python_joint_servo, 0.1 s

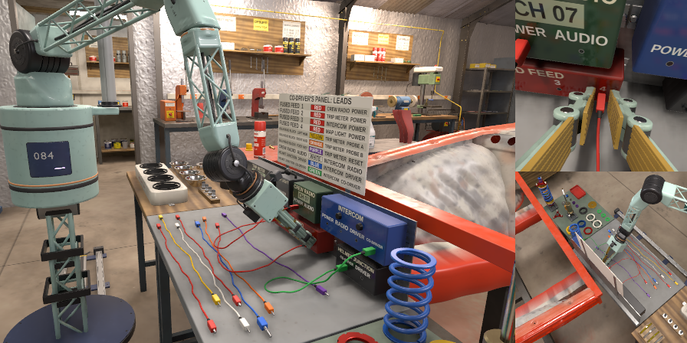R joints -32 72 94 -71 -40 18, 693 665 63, 0 72 -69, 100 -1 0, 22. Torso joints 318. Camera 1513 122 483, -88 42 -23, 43 90 1
arm.servo_j([-0.567, 1.256, 1.649, -1.231, -0.698, 0.319])
arm.gripper.move(0.022)
torso.move(0.318)

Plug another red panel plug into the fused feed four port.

arm.servo_j([-0.562, 1.254, 1.655, -1.228, -0.702, 0.311])
